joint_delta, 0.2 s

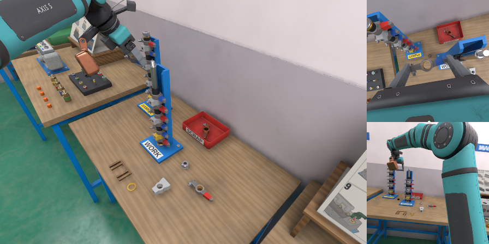R joints -49 13 76 -21 70 -133, 647 557 349, 49 5 -87, 10 -99 0, 91. Base. Camera 406 -83 633, 43 63 -65, 82 -57 0

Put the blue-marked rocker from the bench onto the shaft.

R517489458510543465490 B500500500
